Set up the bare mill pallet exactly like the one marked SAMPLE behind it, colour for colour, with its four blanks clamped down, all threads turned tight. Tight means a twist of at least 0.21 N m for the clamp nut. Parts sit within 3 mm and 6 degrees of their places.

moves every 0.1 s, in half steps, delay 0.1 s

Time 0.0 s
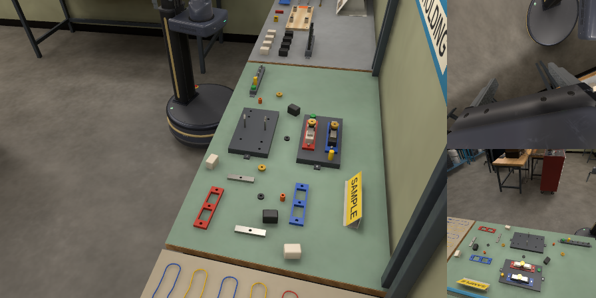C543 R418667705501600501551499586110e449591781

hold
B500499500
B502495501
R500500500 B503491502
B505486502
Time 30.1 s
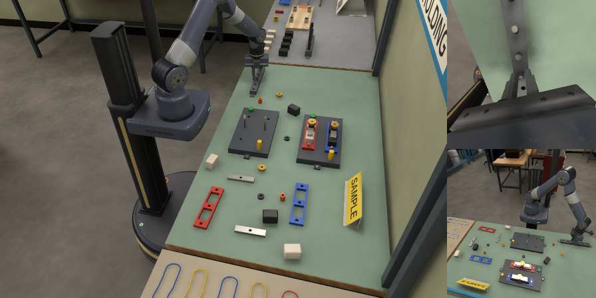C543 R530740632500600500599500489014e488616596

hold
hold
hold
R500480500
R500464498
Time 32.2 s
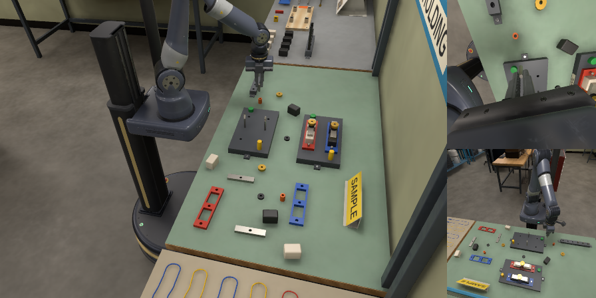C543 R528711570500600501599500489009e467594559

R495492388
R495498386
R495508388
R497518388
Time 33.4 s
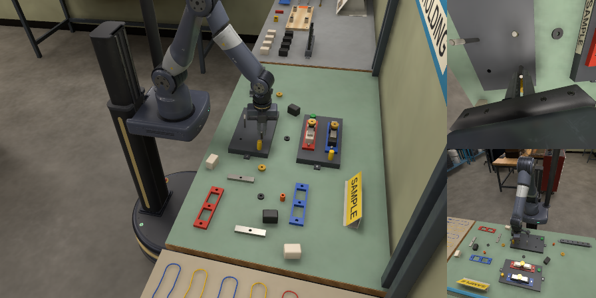C543 R527730515500600501599500489009e482602535

hold
R498500500
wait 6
R498498502
hold
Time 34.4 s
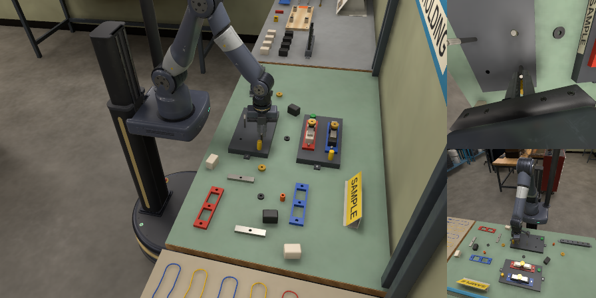C543 R526731515500600500599500489009e483603534

hold
R500500500
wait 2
R498496500496500500500
R498494500492500500500
R498492498490500502500
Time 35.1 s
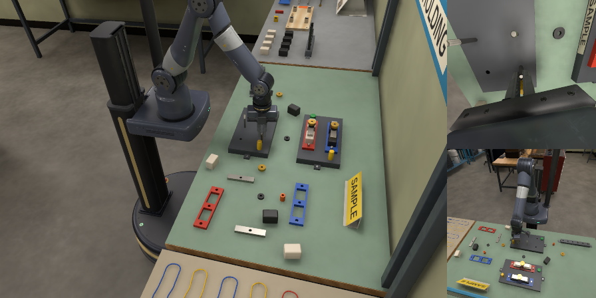C543 R527731515500600499599500489009e482602535

R498492496488500501500
R498492496488500501500
R498494498492500502500
R500496500496500500500
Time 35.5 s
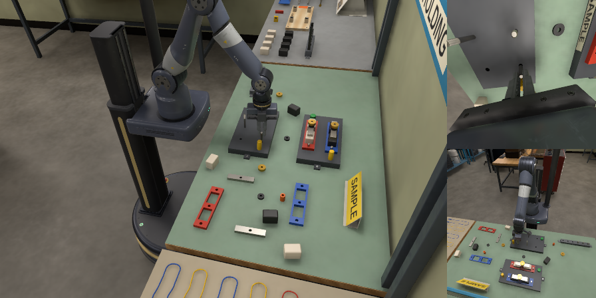C543 R526730515499600491599500489009e482601537

hold
hold
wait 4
R496504498
R496510498
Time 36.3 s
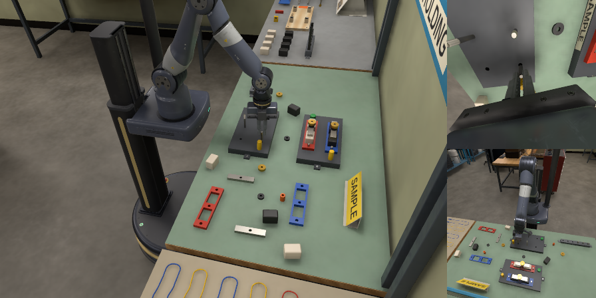C543 R526729515499599489599500489009e482601538

R498512498500500502500
R498510500
R498510500
R498510500
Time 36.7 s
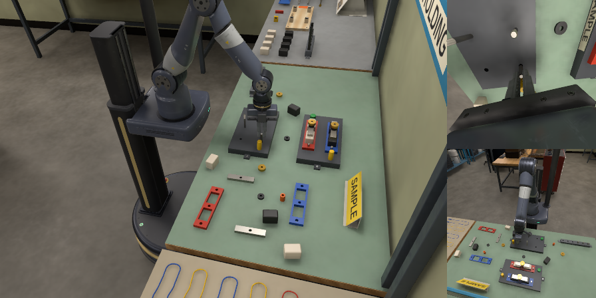C543 R526732515498599489599501489009e483602537

R498512500
R498516500
R498516500
R498512500
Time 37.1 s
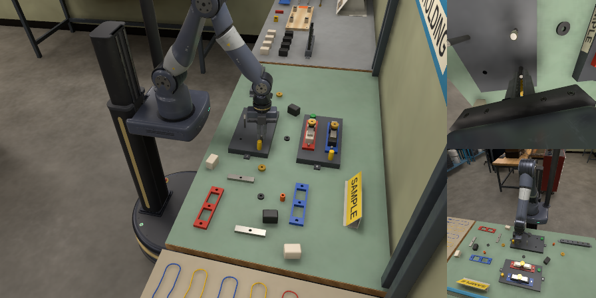C543 R526735515498599489599501489009e486604536

hold
hold
R498502500500500500510
hold
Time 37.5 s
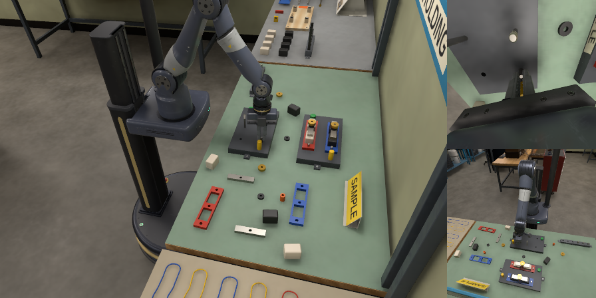C543 R526736515498599489599501489009e487605536

hold
hold
R500496500
R500480500
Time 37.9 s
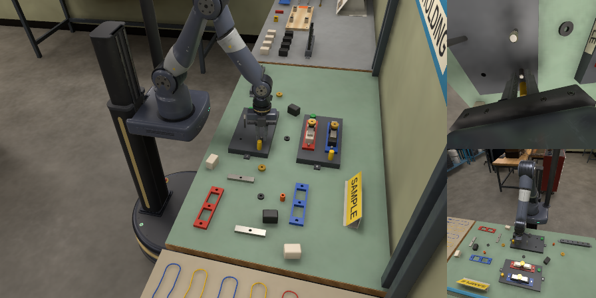C543 R526737515498599489599501489019e487605536

R498468500
R498474500
R498482502502500500500
R499464514512500499500
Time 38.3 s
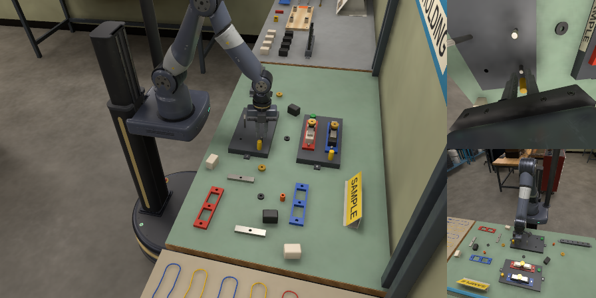C543 R526732515498599489599501489019e484602537

R501438532522500495503
R502434558516500497500
R505444580506500498504
R504458596
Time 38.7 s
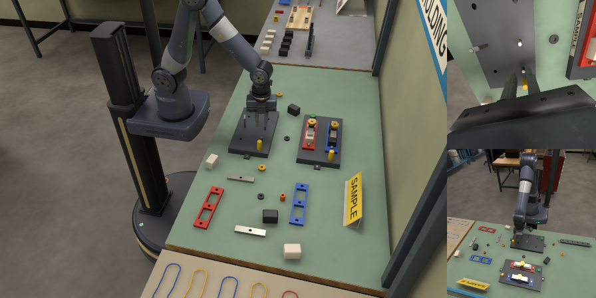C543 R527721522500600499599500489022e475597541

R504470600
R506480602
R506486602
R505492606
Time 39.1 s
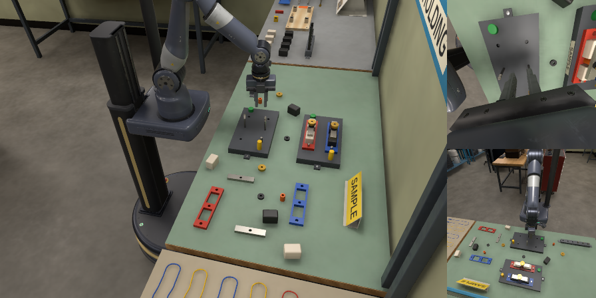C543 R528714544500600499599499489024e469594550

R505496606
R506500604
R506502604
R506506604502500500500
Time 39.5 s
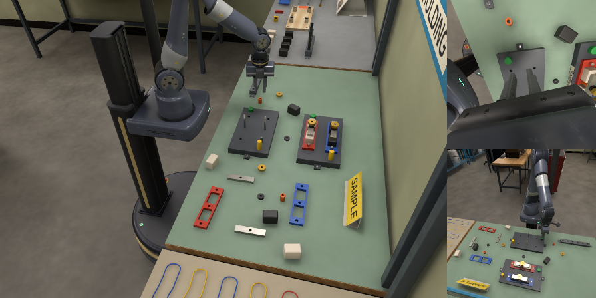C543 R529712567500600499599500489024e469594558

R506510604
R505512606
R506512602
R506516604
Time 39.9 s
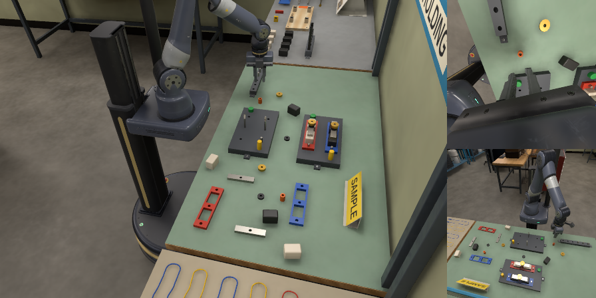C543 R530714590500600499599500489024e473597567

R506518602502500500500
R506520602
R506524602
R506528600
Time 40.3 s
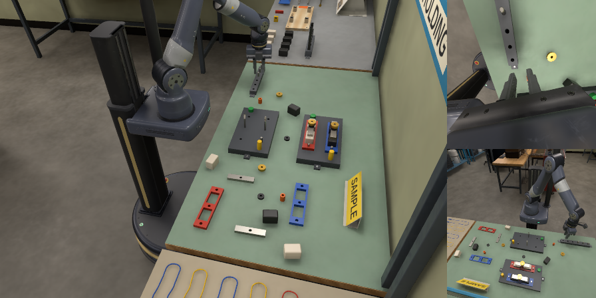C543 R531718613500600499599500489024e478602579

R506532596
R504538588
R503542576
R502540552
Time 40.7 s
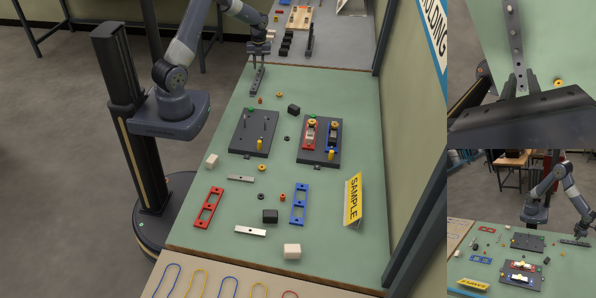C543 R532727636500600499599500489024e485613595

R501530524
R502516506
R500504500
hold
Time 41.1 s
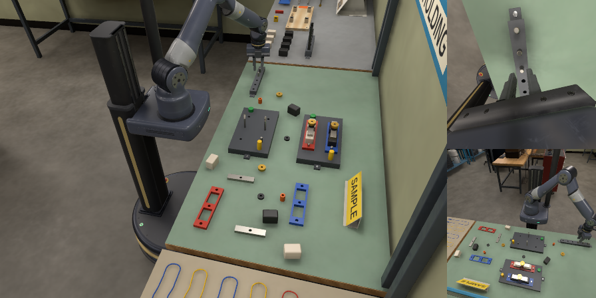C543 R533732642500600499599500489024e487617598

hold
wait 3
R498498496
hold
hold
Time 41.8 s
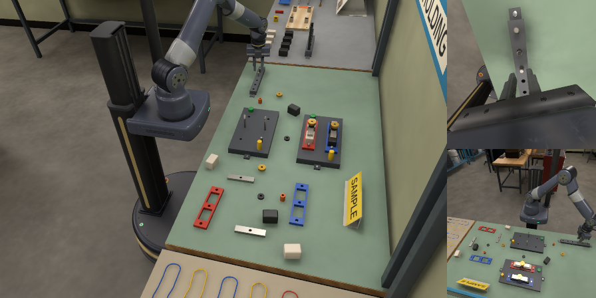C543 R533732641500600500599500489024e487617598

hold
R500512500
R500524500
R500528498
R500526498
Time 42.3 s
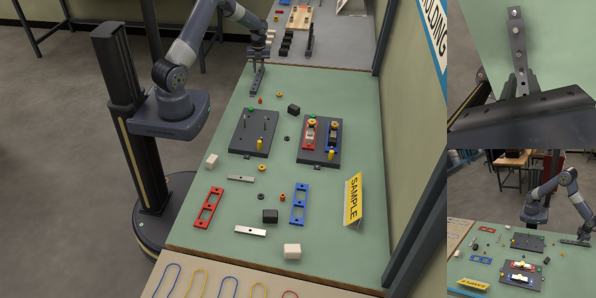C543 R533737641500600500599500489024e488619600

R500520498
R498512498
R498506498
hold
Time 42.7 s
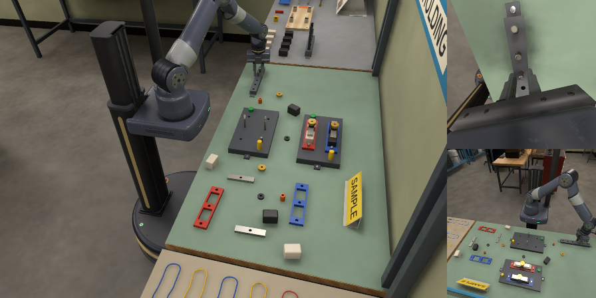C543 R533740641500600500599500489024e489620601

hold
R498498500502500500476
hold
hold
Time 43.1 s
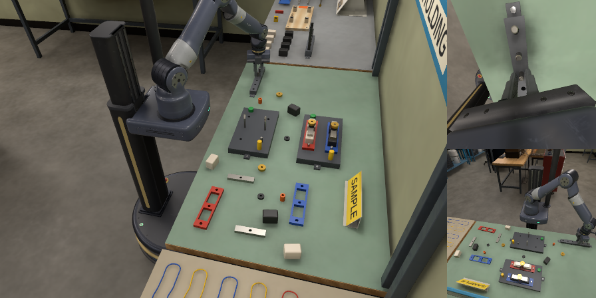C543 R533740642500600500599500489014e489621601

R500498498
hold
hold
hold
R498480498
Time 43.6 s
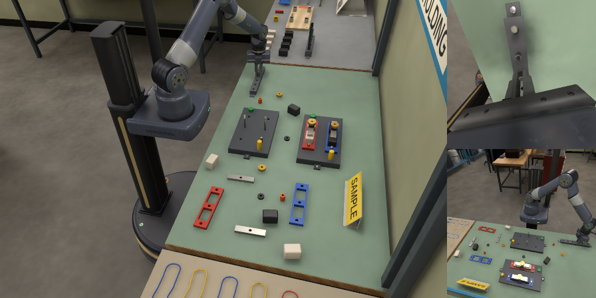C543 R533740641500600500599500489009e489620601

R498464498
R498470498
R498484496
R495476480
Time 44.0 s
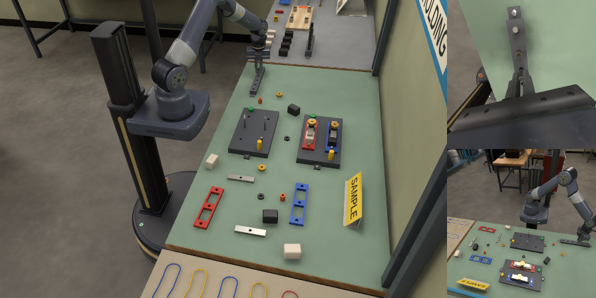C543 R533735641500600501599500489009e488618599

R488462457
R483454431
R478454413
R476456401498500500500
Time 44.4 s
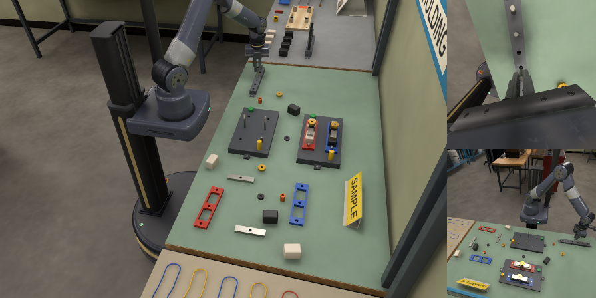C543 R531727630500600501599500489009e484611592

R476460401
R476464399
R474468399
R474470397
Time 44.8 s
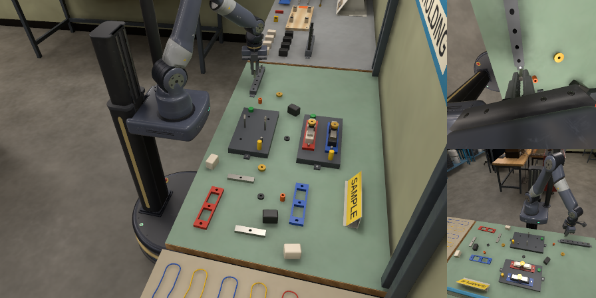C543 R526718609500600501599500489009e476600578

R476472397
R476474397
R474476395
R474480395
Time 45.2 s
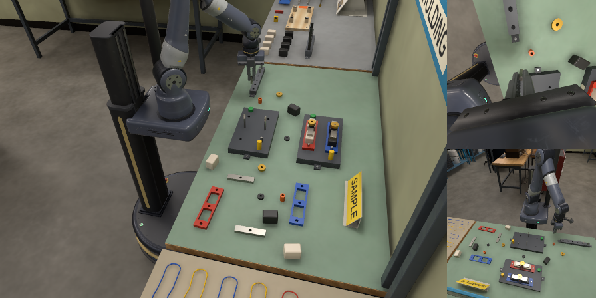C543 R520713587500600501599500489009e466594565

R475484393
R475488391
R475490393
R475496393
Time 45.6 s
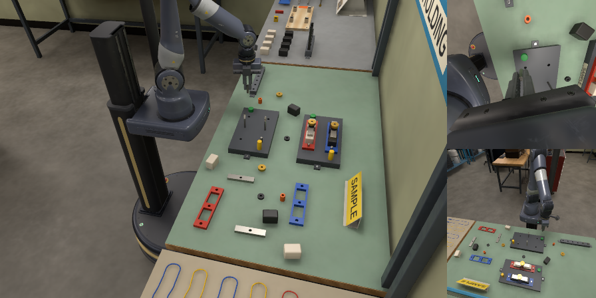C543 R515709564500600501599500489009e456591556

R477502393
R477512391
R476522395
R476538399496500502500
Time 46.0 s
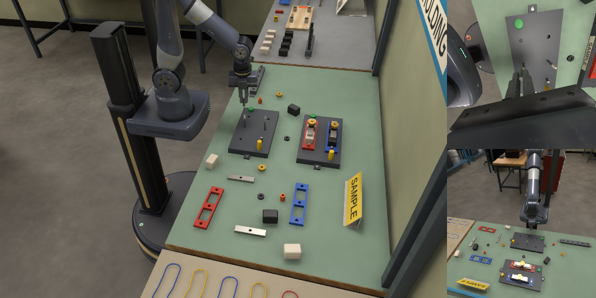C543 R510711541500600502599500489009e452590552

R480552409
R485568429
R490576452
R495564474
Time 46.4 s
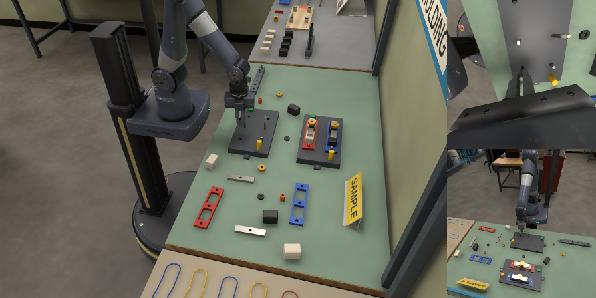C543 R506723524500600501599500489009e462593544

R498544490
R500522498
hold
hold
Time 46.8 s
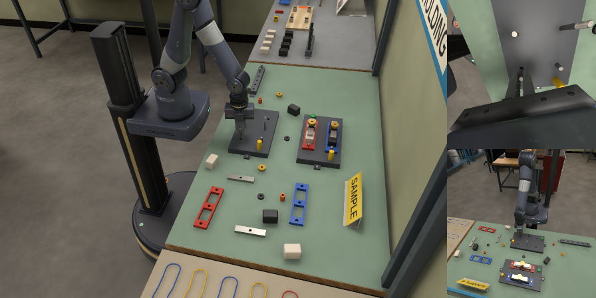C543 R506732522500600500599500489009e472597538

hold
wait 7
R498506498502500500500
R498510498504500500500
R500510498
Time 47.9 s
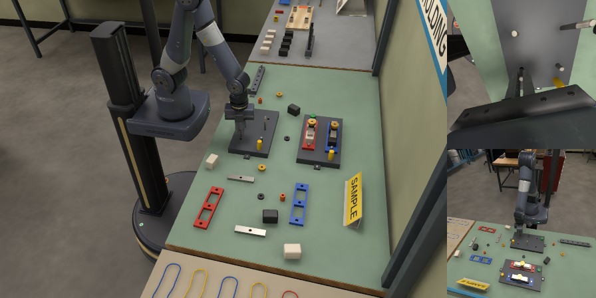C543 R506732521500600501599501489009e472597537

R500510498
R498510500
R498510500
R500512500
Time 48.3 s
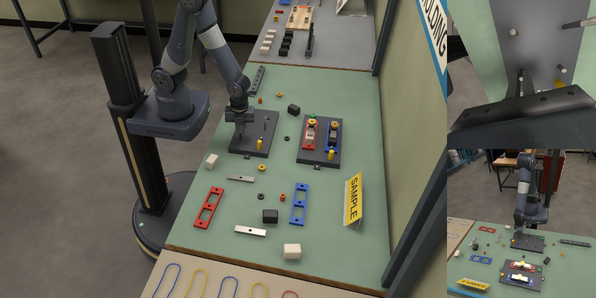C543 R506735521500600502599501489009e475598536

R500516500
R500514500
R498512500
hold
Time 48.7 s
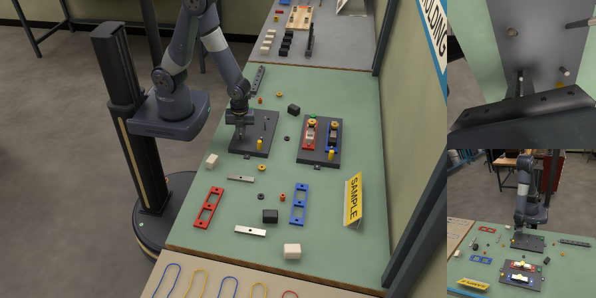C543 R506738521500600502599501489009e478600534

hold
R500502500
hold
R500502500500500500510
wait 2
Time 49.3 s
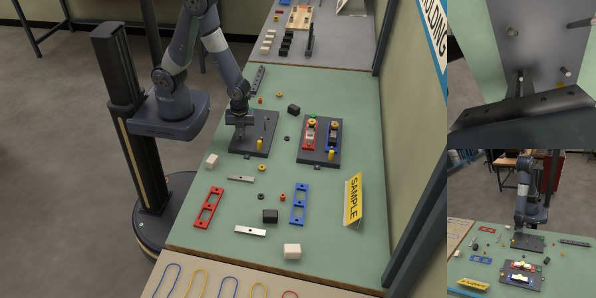C543 R506738521499600502599501489009e479601534

hold
R498496500
R498480500
R500460502
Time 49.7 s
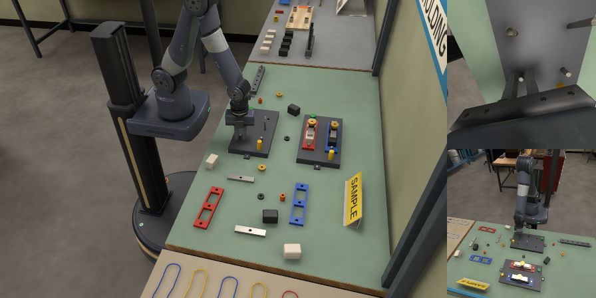C543 R506738521500600502599501489019e479601534

R503438516498500498500
R507422534498500498503
R511426561498500500500
R519440581500500500505
